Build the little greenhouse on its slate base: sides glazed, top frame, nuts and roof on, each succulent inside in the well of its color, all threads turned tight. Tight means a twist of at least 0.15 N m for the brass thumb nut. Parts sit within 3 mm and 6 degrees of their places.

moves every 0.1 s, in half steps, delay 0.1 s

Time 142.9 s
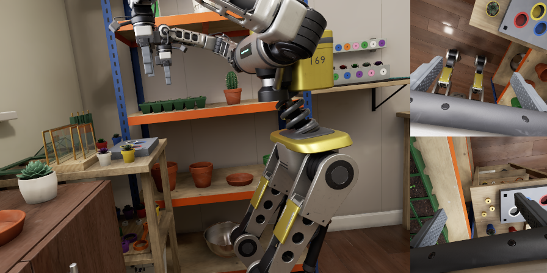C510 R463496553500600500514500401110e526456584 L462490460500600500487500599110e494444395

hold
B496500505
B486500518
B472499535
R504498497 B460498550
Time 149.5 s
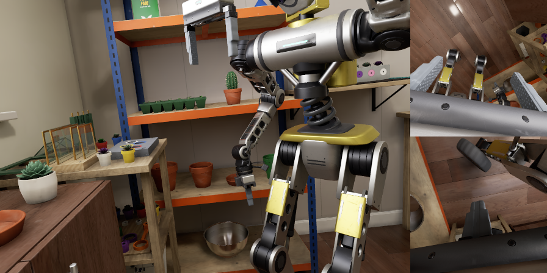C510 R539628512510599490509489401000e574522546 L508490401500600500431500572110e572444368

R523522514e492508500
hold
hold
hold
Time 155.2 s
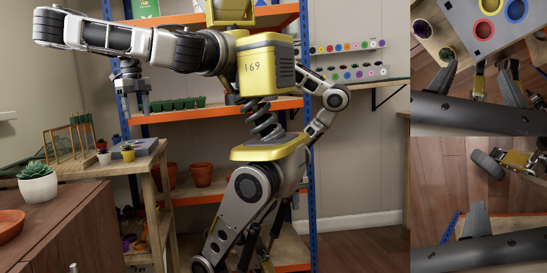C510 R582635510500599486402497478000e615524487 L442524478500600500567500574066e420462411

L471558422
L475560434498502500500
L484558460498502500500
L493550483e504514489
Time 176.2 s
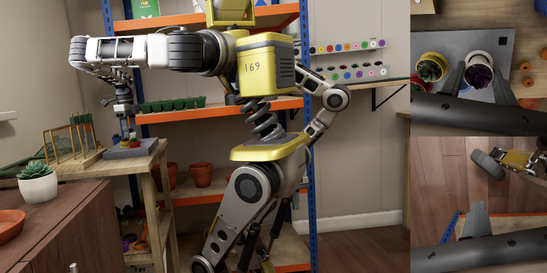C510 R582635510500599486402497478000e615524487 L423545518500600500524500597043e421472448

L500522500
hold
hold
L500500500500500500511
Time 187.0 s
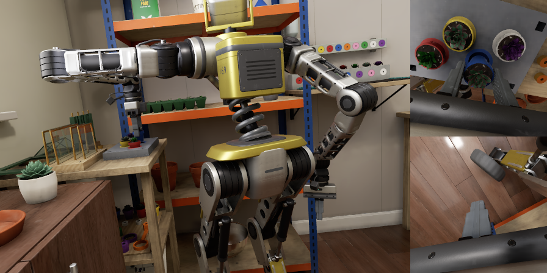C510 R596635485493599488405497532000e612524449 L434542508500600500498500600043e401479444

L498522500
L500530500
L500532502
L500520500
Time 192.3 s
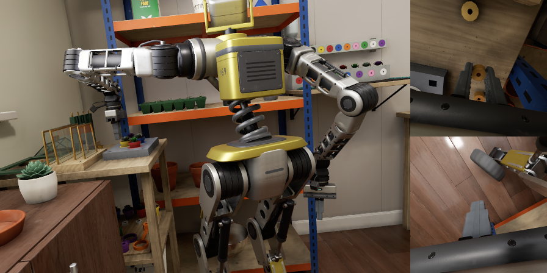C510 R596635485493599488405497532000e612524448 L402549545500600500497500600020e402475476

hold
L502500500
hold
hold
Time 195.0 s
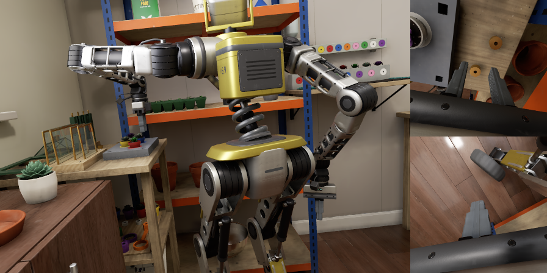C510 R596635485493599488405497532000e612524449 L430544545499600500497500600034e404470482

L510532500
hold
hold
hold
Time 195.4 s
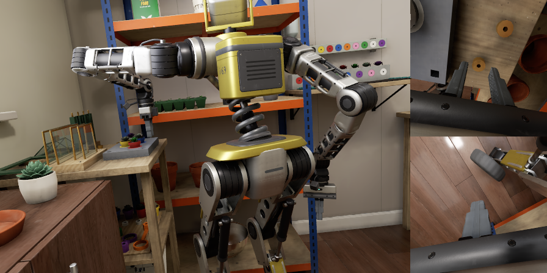C510 R596635485493599488405497532000e612524449 L437550545500600500497500600034e405472485

hold
L498516500
L498530500
L500534500
L500528500
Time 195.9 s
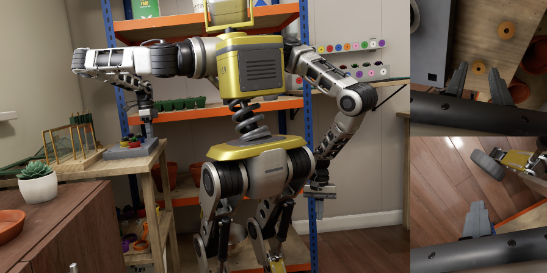C510 R596635485493599488405497532000e612524449 L437553545500600500497500600034e405474485

L500516500
L500506500
hold
L500504500500500500476
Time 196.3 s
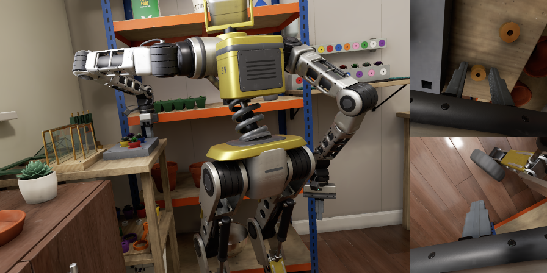C510 R596635485493599488405497532000e612524449 L437557545500600500497500600035e405475486

hold
hold
hold
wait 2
L498482498
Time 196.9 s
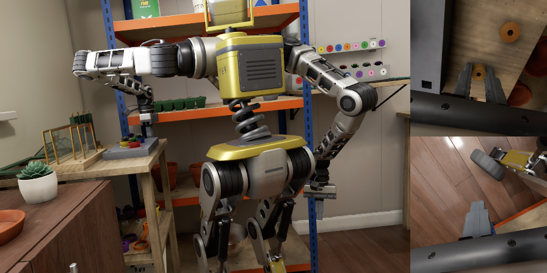C510 R596635485493599488405497532000e612524449 L437557545500600500497500600021e405475486

L489460496
L465454486
L436462476
L416474467
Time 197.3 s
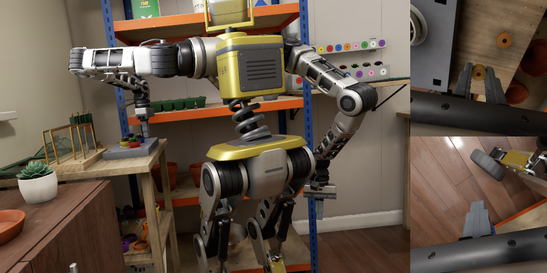C510 R596635485493599488405497532000e612524449 L431549543500600500497500600020e404473482

L410484465
L405488463e490502439
L405488463e493502444
L405488463e496502448
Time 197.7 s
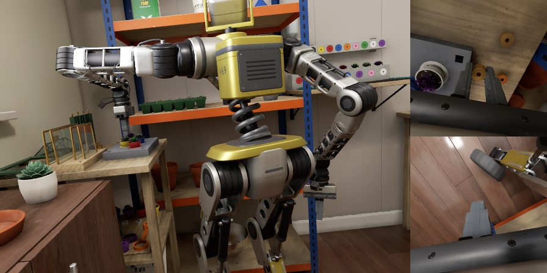C510 R596635485493599488405497532000e612524448 L411545535500600500497500600020e400474467

L408492465
L425510472
L449530479
L474540491
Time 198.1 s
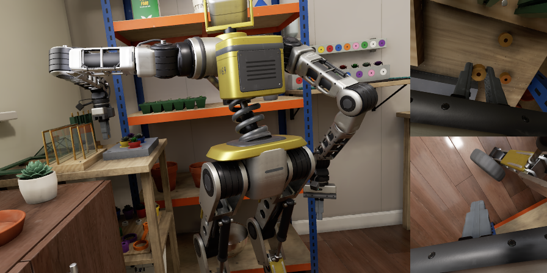C510 R596635485493599488405497532000e612524448 L395545529501600500497500600020e400475458

L491538498
L500522500
hold
hold
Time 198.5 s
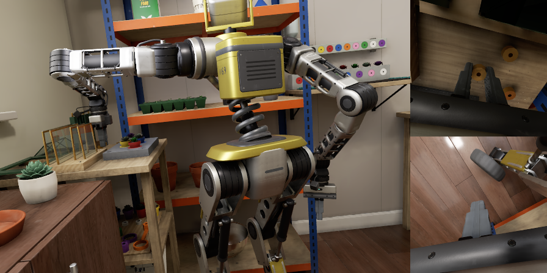C510 R596635485493599488405497532000e612524448 L392552527500600500497500600020e400477459

hold
L500508500
L500516500
L500522500
L502520500
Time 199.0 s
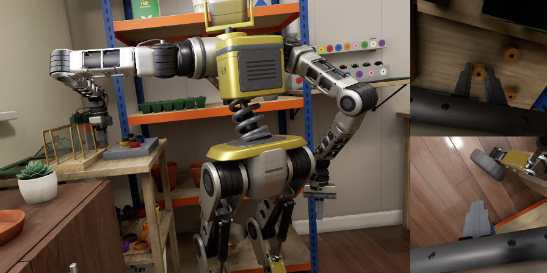C510 R596635485493599488405497532000e612524448 L392554527500600500497500600020e400477459

hold
L500502500
hold
hold
L500502500500500500511
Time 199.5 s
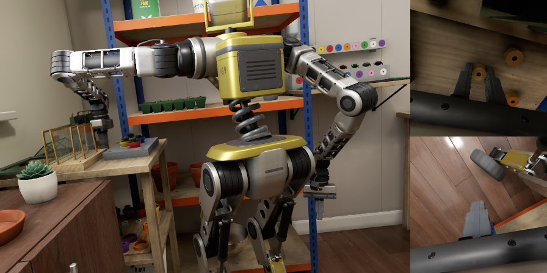C510 R596635485493599488405497532000e612524448 L392557527500600500497500600020e400478460

hold
hold
hold
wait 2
L500474500
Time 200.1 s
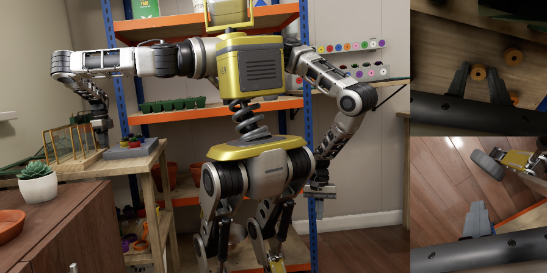C510 R596635485493599488405497532000e612524448 L392557528500600500497500600031e400478460

L498446500
L496418503
L494406503
L491400506
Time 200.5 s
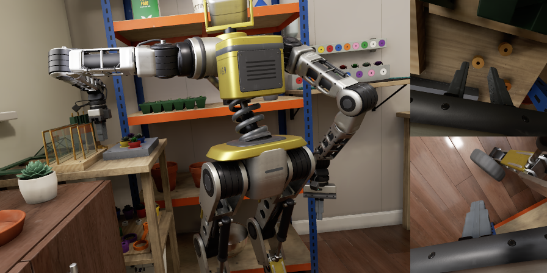C510 R596635485493599488405497532000e612524448 L392546527500600500497500600031e400476457

L487398507e503472504
L485398509e504466509
L480404510500500500503
L459426522
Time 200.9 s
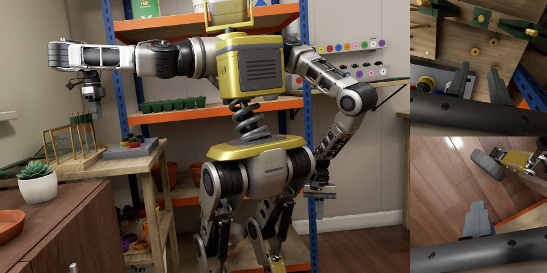C510 R596635485493599488405497532000e612524449 L389521529500600500497500600031e400470457

L437448533500502500503
L426458539
L430468536
L456502523
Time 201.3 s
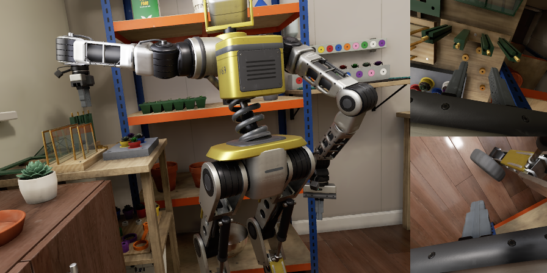C510 R596635485493599488405497532000e612524449 L375509536501600501498499600035e402465468

L482532510
L494530501
L498512500500500500500
hold
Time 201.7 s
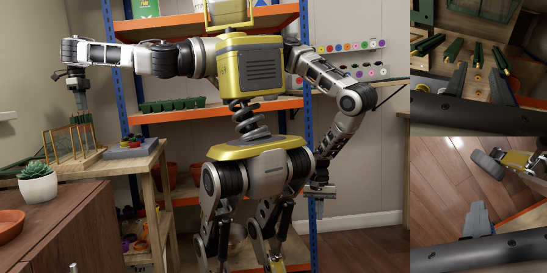C510 R596635485493599488405497532000e612524449 L371513538501600500498500600035e403466474

hold
L500520498
L500540498
L498552498
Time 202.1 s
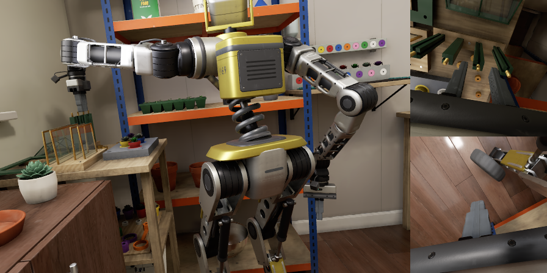C510 R596635485493599488405497532000e612524449 L371516538501600500498500600035e403466473

L500554500
L500550500
L500542500
L500526500
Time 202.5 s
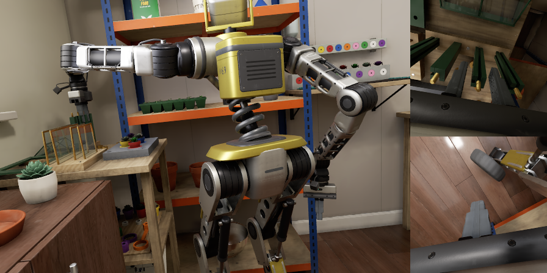C510 R596635485493599488405497532000e612524449 L371527538501600500498500600035e402470473

hold
hold
L500498500500500500472
hold
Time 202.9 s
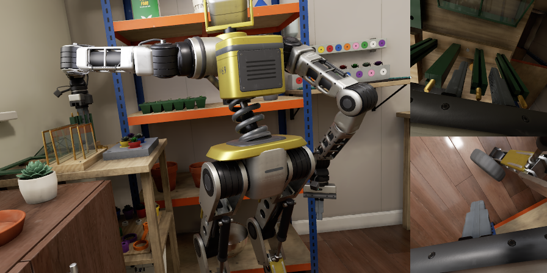C510 R596635485493599488405497532000e612524449 L371529538501600500498500600035e402472473

hold
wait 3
L500478500
L502456500
L508446498500494500500
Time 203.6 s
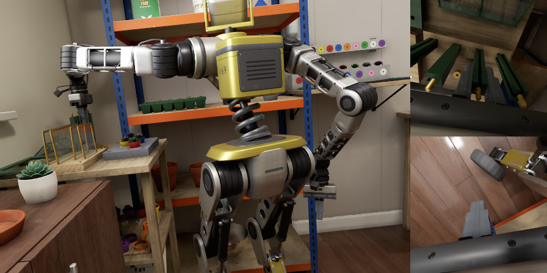C510 R596635485493599488405497532000e612524449 L371529538501600500498500600018e402471473

L514448497500484500500e503476493
L523462493500474500500
L531478492500468500500
L535490491500464500500
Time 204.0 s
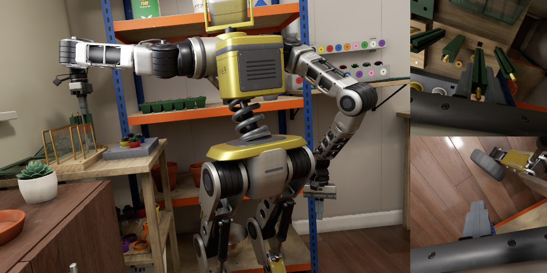C510 R596635485493599488405497532000e612524449 L374517537501600500487500599018e402467471

L535494491500462500500
L535496491500462500500
L533496492500464500500
L533496492500464498500
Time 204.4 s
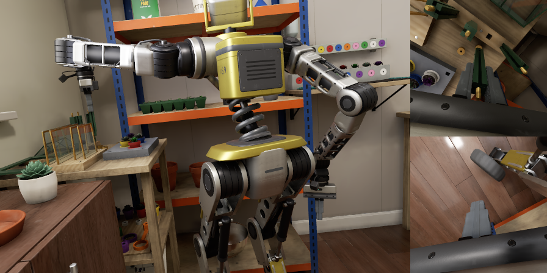C510 R596635485493599488405497532000e612524449 L381516535500600501464499593018e401467466

L535496491500462498500
L535496491500462500500
L535496493500464500500
L535496491500464500500
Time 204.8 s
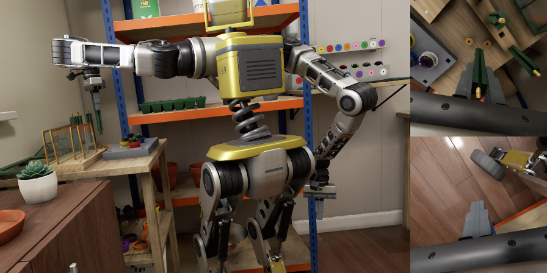C510 R596635485493599488405497532000e612524449 L388515534500600500439500579018e401467462

L535496491500462500500
L533496492500462500500e502492487
L533496492500462498500
L535496491500464498500
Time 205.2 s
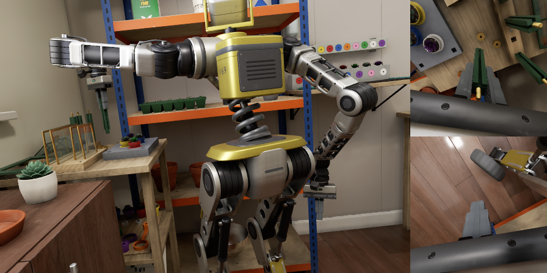C510 R596635485493599488405497532000e612524448 L396514532500600501418499557018e401467460

L535496491500464500500
L535496491500462500500
L535496491500462500500
L535498491500464500500
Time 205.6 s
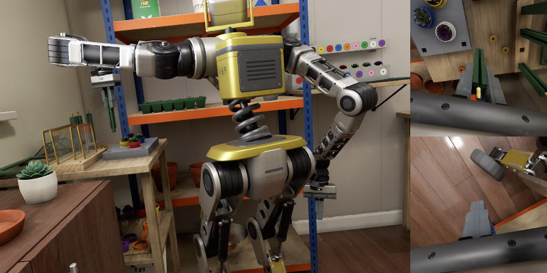C510 R596635485493599488405497532000e612524448 L404514530500600501405500531018e401467458

L533504492500464498500
L529516494500466498500
L526528495500472500500
L515536495500484500500
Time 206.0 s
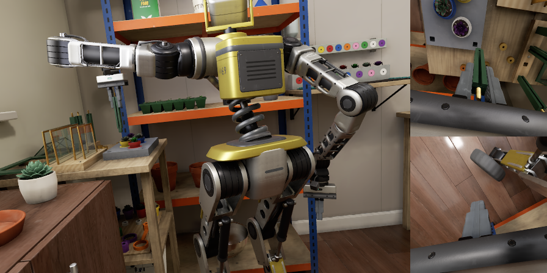C510 R596635485493599488405497532000e612524448 L411515528500600501400500505018e401467457

L506538497
L500524500
hold
hold
